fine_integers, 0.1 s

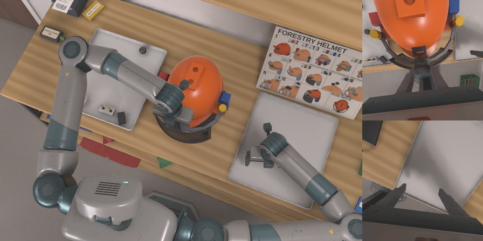R 425 -361 98, 0 0 -100, 25 -97 0, 111. L 426 -20 248, -2 -1 -100, -4 -100 1, 48. Base. Camera 28 -255 1657, 28 15 -95, 32 -95 -6
42528,-36053,9792,-31164,-3935,32,11101,42570,-2021,24784,31308,-639,-285,4752,0,0,0

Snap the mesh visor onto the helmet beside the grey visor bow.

42527,-36045,9788,-31171,-3935,43,11101,42554,-1977,24188,31292,-667,-461,3770,-2,-20,-2
